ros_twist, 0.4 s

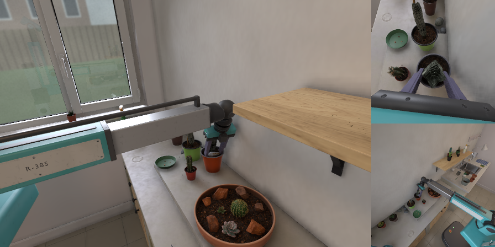R 841 309 105, -6 42 -91, 100 4 -5, 63. Camera 525 -492 606, 22 90 -37, 96 -27 -8

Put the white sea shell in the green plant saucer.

twist: {linear: {x: 0.000, y: 0.000, z: -0.001}, angular: {x: 0.00, y: 0.00, z: 0.00}}
gripper: {position: 0.060}
